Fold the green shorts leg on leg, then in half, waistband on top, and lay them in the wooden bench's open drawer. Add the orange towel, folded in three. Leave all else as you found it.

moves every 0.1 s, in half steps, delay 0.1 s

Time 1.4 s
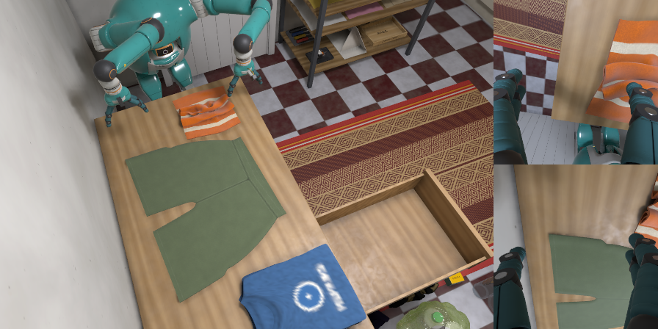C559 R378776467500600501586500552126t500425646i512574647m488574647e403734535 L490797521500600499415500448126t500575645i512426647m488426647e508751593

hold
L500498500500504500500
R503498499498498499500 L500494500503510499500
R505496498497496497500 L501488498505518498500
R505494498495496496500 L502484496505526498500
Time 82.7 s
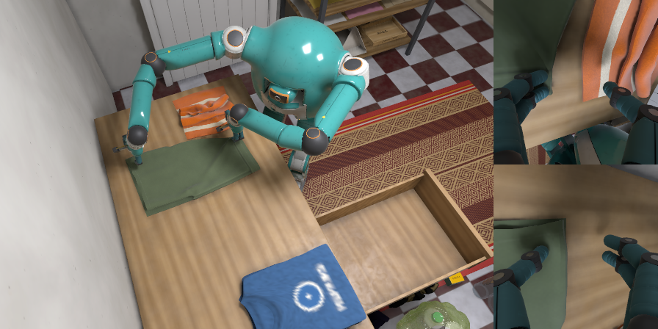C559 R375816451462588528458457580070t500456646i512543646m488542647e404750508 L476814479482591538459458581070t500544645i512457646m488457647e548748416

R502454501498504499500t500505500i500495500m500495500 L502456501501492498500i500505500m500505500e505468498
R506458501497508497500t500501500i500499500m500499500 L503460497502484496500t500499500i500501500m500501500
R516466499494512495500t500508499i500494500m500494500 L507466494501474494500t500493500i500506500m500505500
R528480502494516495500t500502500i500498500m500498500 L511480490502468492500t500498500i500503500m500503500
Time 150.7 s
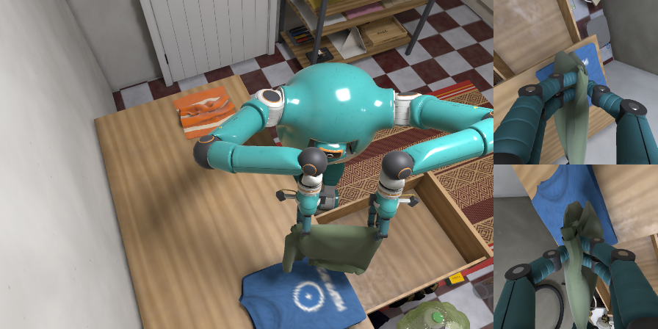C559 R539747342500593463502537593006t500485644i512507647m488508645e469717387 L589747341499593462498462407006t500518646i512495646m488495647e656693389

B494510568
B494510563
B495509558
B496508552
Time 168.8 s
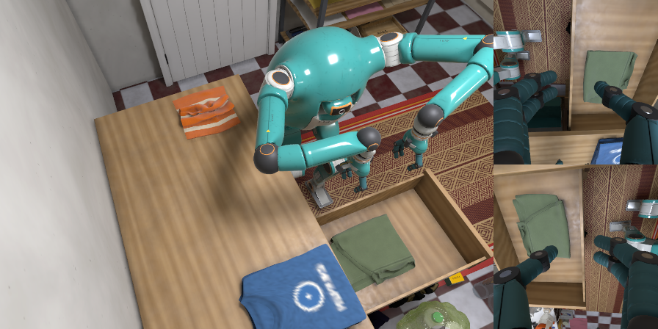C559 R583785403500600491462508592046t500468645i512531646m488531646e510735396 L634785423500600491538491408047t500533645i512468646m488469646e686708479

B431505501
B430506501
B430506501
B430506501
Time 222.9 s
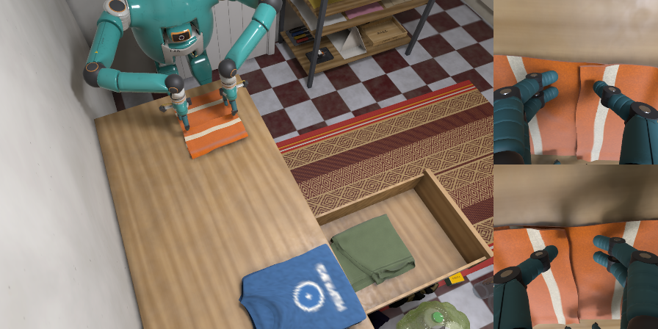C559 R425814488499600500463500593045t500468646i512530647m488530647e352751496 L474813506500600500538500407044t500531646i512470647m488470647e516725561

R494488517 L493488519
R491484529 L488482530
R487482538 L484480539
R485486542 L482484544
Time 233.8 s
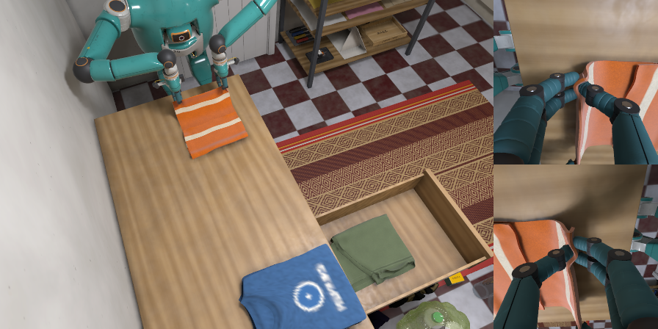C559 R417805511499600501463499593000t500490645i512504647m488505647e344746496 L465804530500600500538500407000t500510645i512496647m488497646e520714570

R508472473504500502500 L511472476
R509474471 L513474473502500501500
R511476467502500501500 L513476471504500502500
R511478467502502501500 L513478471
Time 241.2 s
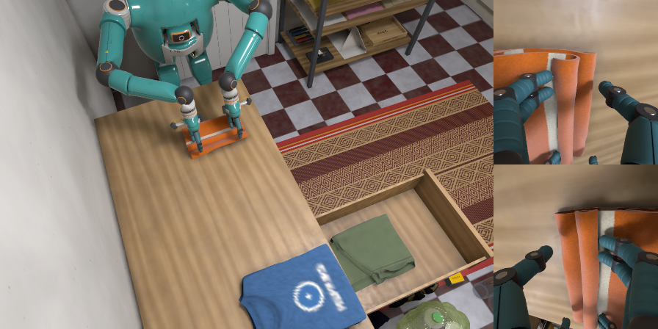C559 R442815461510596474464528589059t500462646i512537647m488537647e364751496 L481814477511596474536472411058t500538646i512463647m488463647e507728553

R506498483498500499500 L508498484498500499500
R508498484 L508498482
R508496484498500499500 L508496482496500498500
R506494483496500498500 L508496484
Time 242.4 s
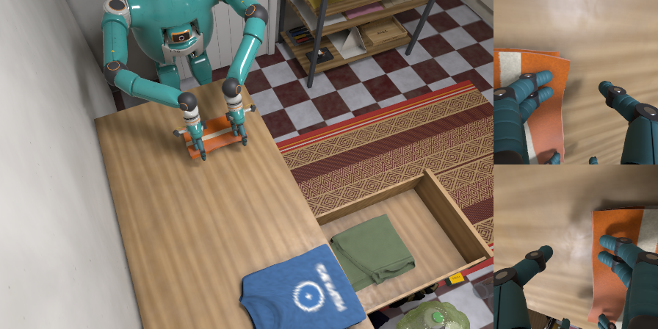C559 R446812449512595470464532588059t500462646i512537647m488537647e371751497 L486812465513594470536467413058t500538646i512463647m488463647e503733550

R506498483496500498500 L508498482496500498500
R508498484 L508498484
R506500487498500499500 L506500487498500499500
R504500491 L504500491498500499500
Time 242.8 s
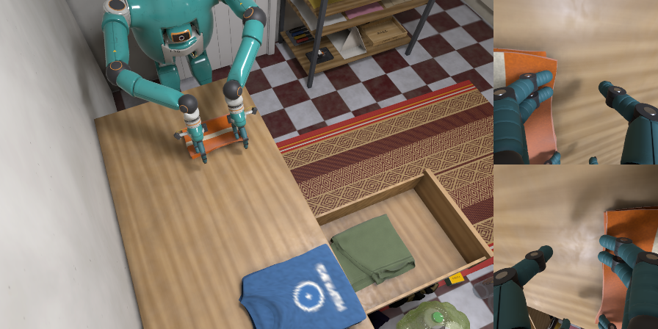C559 R448812445512594468465534587059t500462646i512537647m488537647e373751497 L488811461513594468535465413058t500538646i512463647m488463647e501734549

R503500495 L503500495
hold
hold
hold
R499490502t500503500i500498500m500498500 L499490502502500501500t500497500i500502500m500502500
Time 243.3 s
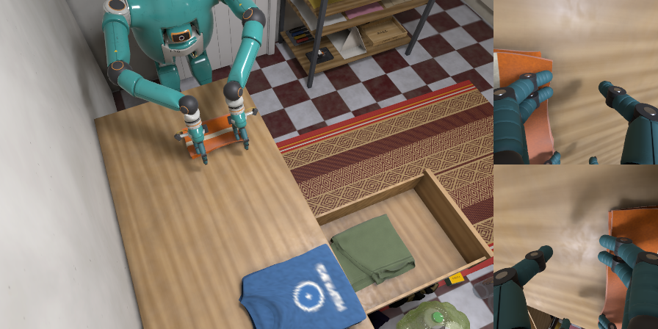C559 R448812444513594468465535587059t500462646i512537647m488537647e375751497 L488812460514594467535465413058t500538646i512463647m488463647e500735548

R497480505504500502500t500512498i500491499m500491499 L497478505504500502500t500488498i500509499m500508499
R492474518508500502500t500503500i500497500m500497500 L492474518505500503500t500497500i500502500m500502500
R484478530510500502500t500513497i500489498m500489498 L488478532509500504500t500487497i500510498m500511498
R480486539509500504500t500497500i500501500m500501500 L486484540509500504500t500503501i500499501m500500501
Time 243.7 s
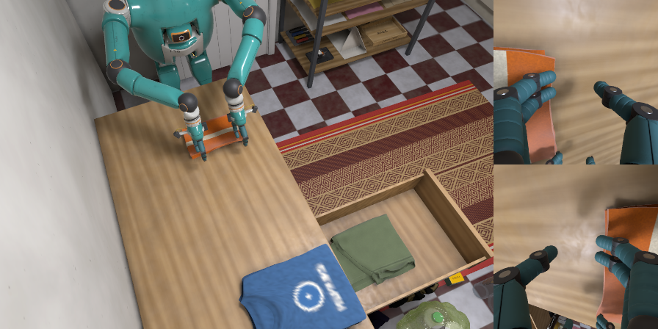C559 R447809446512595470464532588046t500469645i512532646m488532646e374749497 L487808462513594470536467412047t500531645i512468646m488467646e501733549

R478494543507500503500 L485494546509500504500e518472517
R476498542507500503500i500504501 L486498549507500503500i500496501m500496501
R476498542507500503500t500497501 L485496546505500503500
R477498545507500503500 L487498547505500503500t500501500
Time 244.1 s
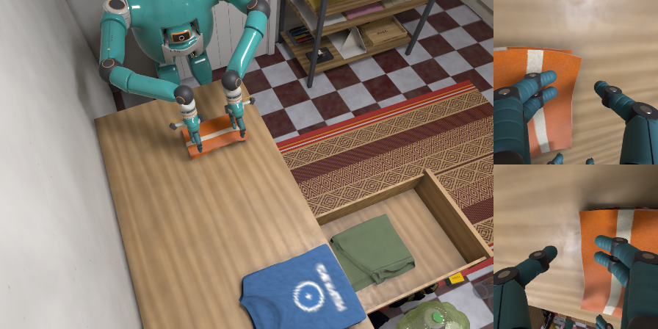C559 R443806456510596476464526589048t500467645i512532646m488532646e367747496 L484806472510596475536473411048t500533646i512468647m488468647e505727553

R477498545505500503500 L485498546507500503500
R476500544505500503500 L485498546508500502500
R478500543508500502500 L485498546507500503500
R478502543508502502500 L484502545507500503500
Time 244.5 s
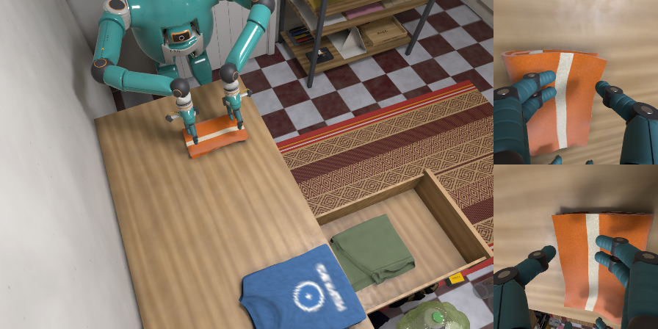C559 R437806466508598479463522590050t500466645i512533647m488532646e360747495 L481805483509598480537478410050t500534646i512467647m488467647e509723557

R478506543505500503500 L485506546505500503500
R480510544505500503500 L485508546505500503500
R480512544505500503500 L486512544505500503500
R483518541507500503500e487500500 L486520540506500501500
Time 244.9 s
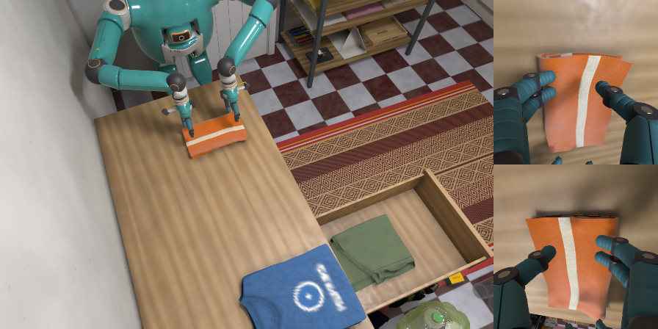C559 R432807475506598484464517591050t500466645i512533647m488532646e355747495 L478807493506598484537482409050t500534646i512467647m488467647e513720560

R484526535 L489524534506500501500
R490526522504500502500 L492526523504500502500e501502498
R495524511 L497524512
R498514504 L498514504
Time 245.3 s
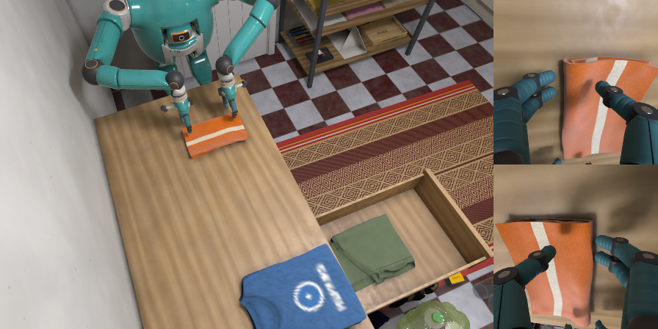C559 R429812483505599487463513592050t500466645i512533647m488532646e352748496 L475812501506599487537486408050t500534646i512467647m488467647e514721561

hold
hold
hold
R500504500 L502502496
R501508498 L503506495
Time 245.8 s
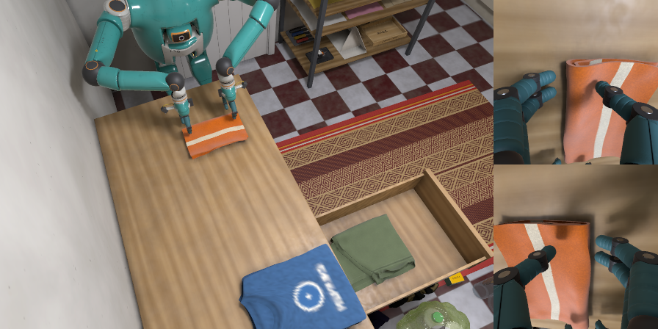C559 R429814483505599488463513592050t500466645i512533647m488532646e352749496 L475813501505599487537486408050t500534646i512467647m488467647e513721560

R501514498 L503512493
R500516500 L503516493
R500518500 L503518495
R500518500 L502518496
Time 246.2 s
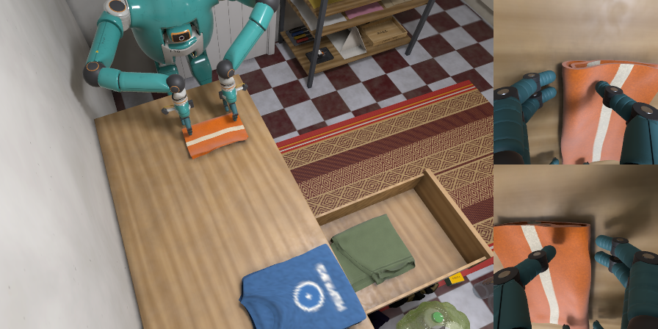C559 R429816483504599488463513592050t500466645i512533647m488532646e352750496 L476816500505599487537486408050t500534646i512467647m488467647e513723559

R500516500 L501516498
R500510500 L500512500
R500506500
hold
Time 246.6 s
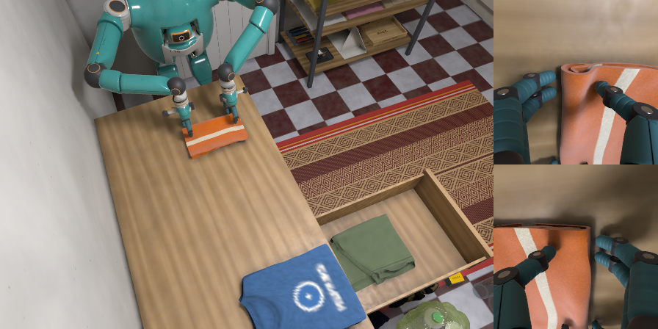C559 R429820483505599488463513592050t500466645i512533647m488532646e352752496 L476819499505599487537486408050t500534646i512467647m488467647e513725558

hold
hold
R500502500 L500502500
R500504500 L500504500
R500504500 L500506500
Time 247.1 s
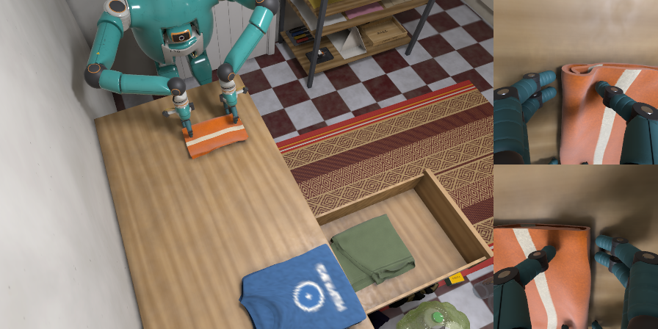C559 R429820483505599488463513592050t500466645i512533647m488532646e352752496 L476819499505599487537486408050t500534646i512467647m488467647e513725558

R500504500 L500506500
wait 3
R500502500
hold
R501504498
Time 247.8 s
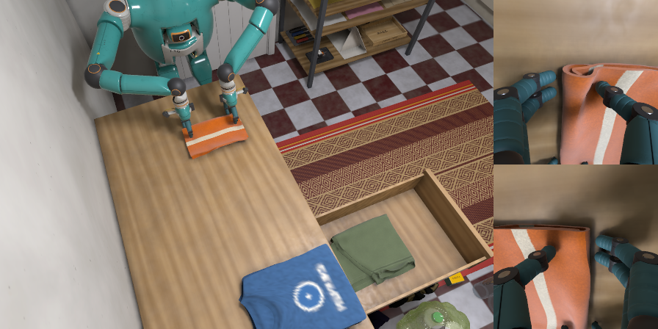C559 R429821483505599488463513592050t500466645i512533646m488532646e352753496 L476820499505599487537486408050t500534646i512467647m488467647e513725558

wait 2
R500504500
Li500499500
R500506500
Lm500499500
Lt500500499
Rm500501501
Ri500501501
hold
R501506498t500504500i500496500m500497500 Lt500497500i500504500m500504500
Rt500505500i500495500m500495500 L501504498t500496501i500505500m500505500
R502506496t500505500 L502504496
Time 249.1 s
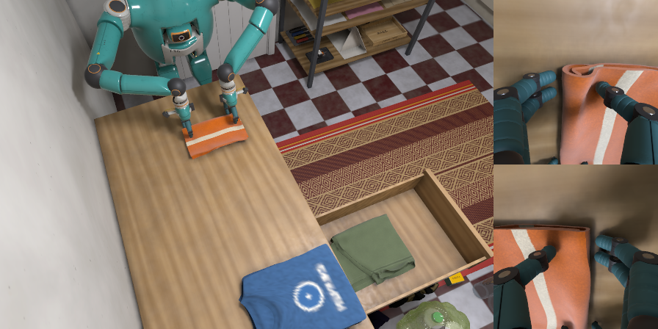C559 R429821483505599488463513592048t500467646i512532647m488532647e352753496 L476820499505599487537486408049t500534645i512468646m488468646e513726558

R503506495t500505500i500495500m500495500 L503504495t500496500i500505500m500505500
R501506494t500505500i500495500m500495500 L503504495t500495500i500505500m500505500
R502506492t500505500i500495500m500495500 L503504495t500495500i500505500m500505500
R503506493t500505500i500495500m500495500 L503504495i500505500m500505500
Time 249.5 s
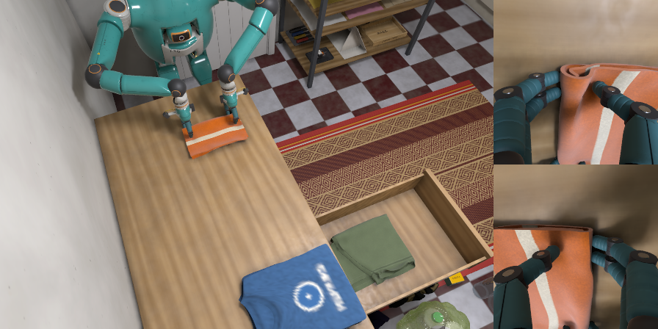C559 R429821482505599488463513592038t500472646i512526646m488526646e353753496 L476820498505599487537486408038t500529645i512474646m488474646e513726558

R503506493t500505500i500495500m500495500 L503506495t500496500i500505500m500505500
R503506493t500505500i500495500m500495500 L503506495t500496500i500505500m500505500
R503506495t500505500i500495500m500495500 L503506495t500496500i500505500m500505500
R503506495t500505500i500495500m500495500 L503506493t500496500i500505500m500505500
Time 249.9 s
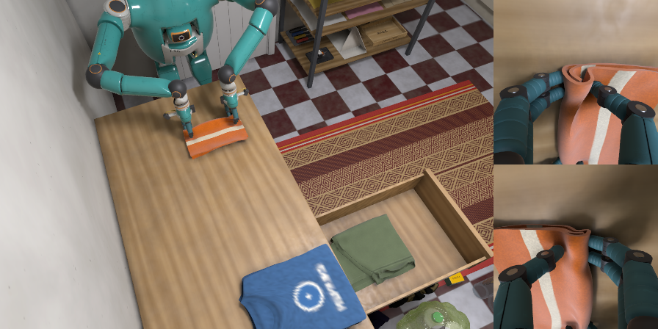C559 R430821481505599487463514592027t500477645i512522647m488521647e353753496 L477820497505599487537486408029t500525645i512480646m488478647e512726558

R502506492t500505500i500495500m500495500 L503506493t500496501i500505500m500505500
R502506492t500505500i500494500m500494500 L503506493i500505500m500506500
R503506493t500504500i500494499m500494499 L503506493t500496501i500506500m500506500
R503504495t500504500i500494499m500493499 L503506493t500494500m500507500
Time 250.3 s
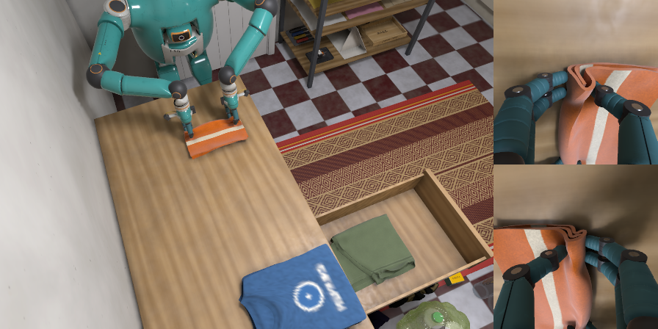C559 R430821480505599487463514592019t500482645i512517647m488517647e354753496 L477820495505599487537486408023t500522646i512483647m488481647e512727557

R501504494t500499500i500494499m500493499 L505506494t500494499i500507499m500507499
R502504492i500494499 L505506494t500498499i500508499m500503499
R502504492i500494499m500493499 L504504495
R501502494i500494499m500493499 L503504495t500498500i500503499m500503499
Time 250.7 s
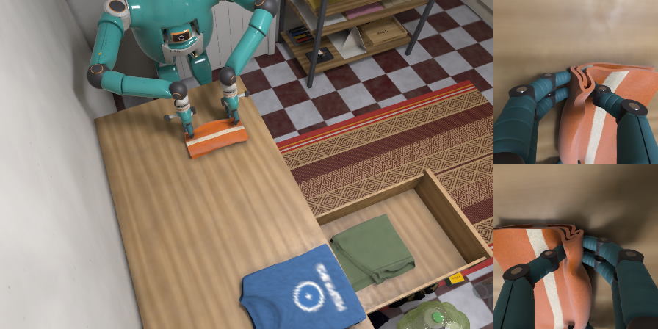C559 R431821479505599488463513592016t500481645i512514647m488513647e355753496 L478819494505599487537486408017t500519646i512486648m488484647e512727557

Rt500499500i500494499m500493499 Lt500488496i500509496m500511496
Ri500493499m500493499 Lt500479491i500515492m500518493
R501504498m500492499 Lt500473487i500520490m500522490
Rt500500501i500493499m500492499 Lt500477488
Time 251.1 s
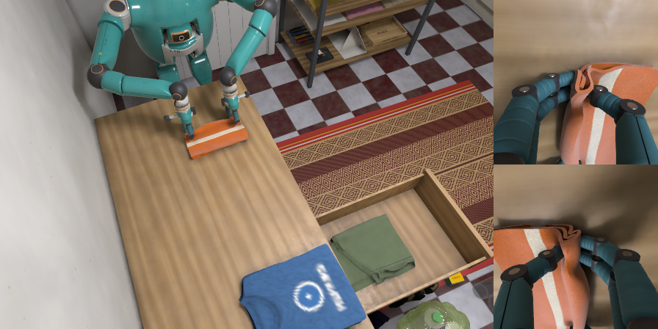C559 R431821478505599488463513592015t500478645i512511647m488510648e355753496 L478819494505599487537486408006t500513644i512492645m488490645e512728557

Ri500493499m500491498
Rt500501500i500492499m500492498
Ri500492498m500495498
Ri500493498m500495498
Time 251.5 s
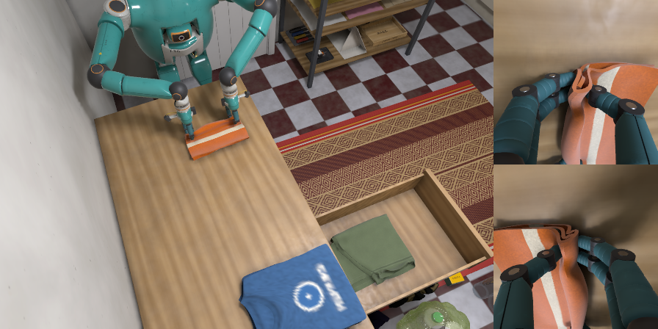C559 R431821478505599488463513592014t500476646i512508648m488507649e355753496 L478819494505599487537486408004t500512644i512492645m488490645e512728557

Rt500512496i500490495m500489495
Rt500522491i500483491m500481490
Rt500529486i500477487m500475486
R500500500t500528488m500477487 L501502503
R500494500 L501498503
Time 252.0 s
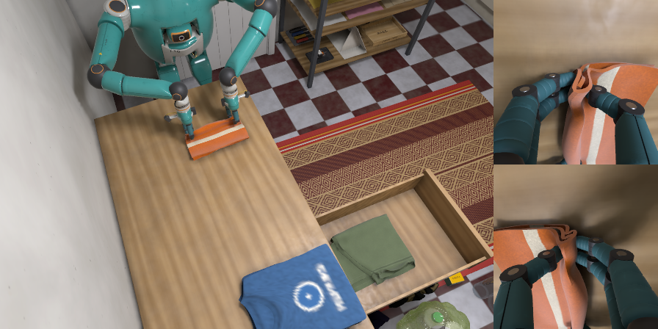C559 R431821478505599487463513592009t500479645i512506647m488505648e355753496 L478819493505599487537486408004t500512644i512492645m488490645e512728557

R499488497 L502494501
R499486497 L503490499
R501484498 L501488498
R502482496 L501486498
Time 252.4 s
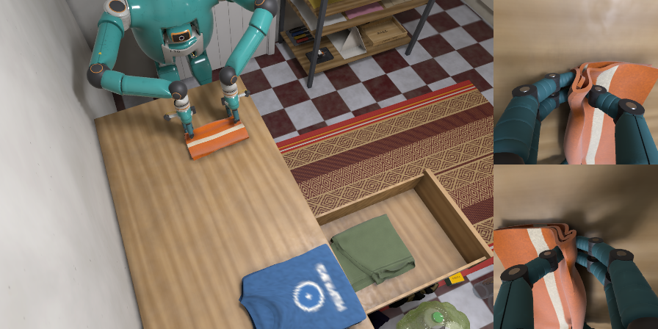C559 R431819478505599488463513592008t500480644i512506647m488505648e355752496 L478818494505599487537486408004t500512644i512492645m488491645e512727557

R502482496 L501486498
R502484496 L502486496
R502486496 L502486496
R503484495 L502484496
